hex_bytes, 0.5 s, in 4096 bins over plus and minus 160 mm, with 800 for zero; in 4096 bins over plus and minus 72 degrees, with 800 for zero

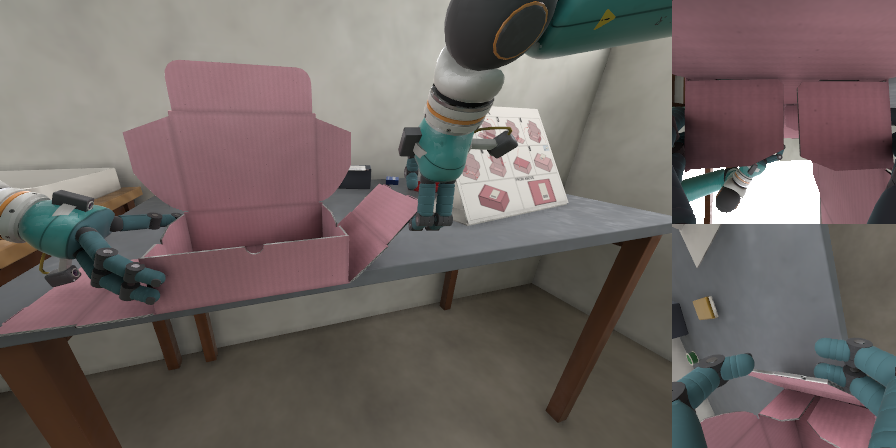R 123 106 369, 0 81 59, 0 59 -81, 48, tips 0 -33 130, 12 32 131, -12 32 131. L -220 155 305, 88 40 26, -26 -5 96, 126, tips 0 95 131, 12 -86 138, -12 -85 139. Base. Camera 202, 0 36 93, 100 0 0

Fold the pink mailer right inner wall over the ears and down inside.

5D07BC7007FF7F77F59FA800800800800800800800800800800800800800800800000800800800800800800800800800800800800
